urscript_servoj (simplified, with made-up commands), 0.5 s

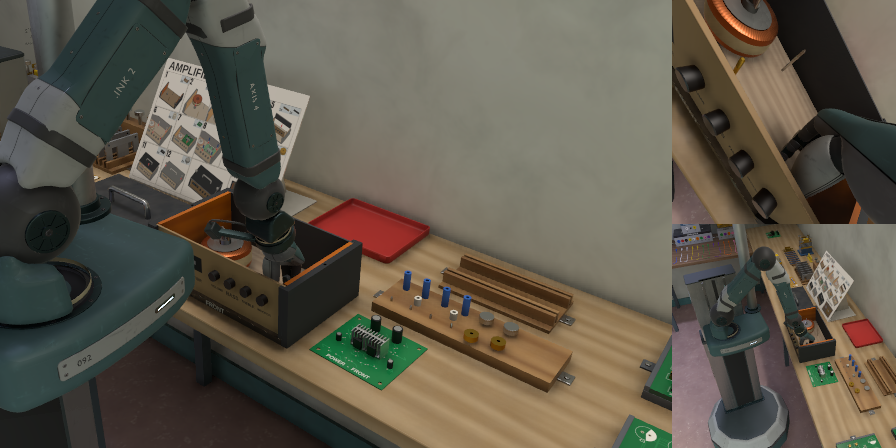R joints -75 35 132 -10 -24, 160 378 37, 18 -27 -95, -8 95 -29, 8, tips 16 30 125, 16 62 126, 7 44 67. Torso joints 649. Base. Camera 669 -433 722, -40 78 -48, 88 48 5
servoj([-1.3112, 0.6180, 2.3113, -0.1672, -0.4184])
rq_move(234)
set_thumb([0.016, 0.030, 0.125])
set_index([0.016, 0.062, 0.126])
set_middle([0.007, 0.044, 0.067])
set_torso([0.649])
set_base([0.000, 0.000, 0.0000])

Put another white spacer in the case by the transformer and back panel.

servoj([-1.3077, 0.3235, 2.3421, 0.0964, -0.4216])
rq_move(231)
set_index([0.016, 0.064, 0.126])
set_middle([0.007, 0.045, 0.070])
set_base([0.000, 0.000, 0.0001])
